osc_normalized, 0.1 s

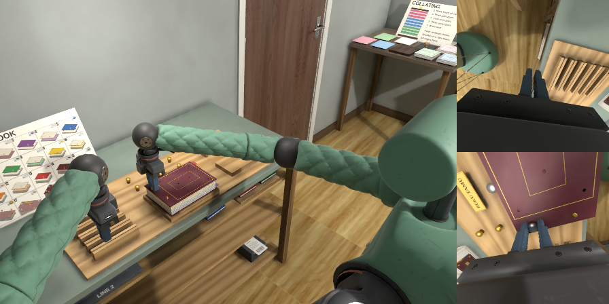R 893 96 892, 0 0 -100, -100 6 0, 20. L 687 374 1004, 1 0 -100, 100 0 1, 6. Base. Camera -32 616 1733, 60 -57 -56, -70 -72 -1

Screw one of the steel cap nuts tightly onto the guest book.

[0.000, 0.000, 0.000, 0.003, 0.002, -0.023, 1.00, 0.000, 0.000, 0.000, 0.000, 0.000, 0.000, 0.86, 0.000, 0.000, 0.000]
